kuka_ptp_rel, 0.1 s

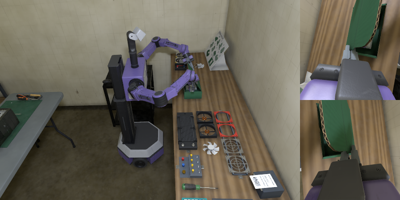R joints 112 50 78 106 -54 -58 -31, 552 -72 959, 33 58 -74, 91 2 42, 12. L joints 119 59 70 108 -48 -58 -39, 552 139 964, 36 -58 -73, -91 -3 -42, 6. Torso joints 611. Base. Camera 312 -1547 1964, -8 78 -62, 100 4 -8

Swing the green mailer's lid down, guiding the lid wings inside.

R: PTP_REL {A1 -0.15, A2 0.73, A3 -0.13, A4 0.89, A5 -0.73, A6 0.96, A7 -0.54}
R: GRIP(29.7)
L: PTP_REL {A1 0.33, A2 0.44, A3 -0.41, A4 1.02, A5 -1.32, A6 0.63, A7 0.74}
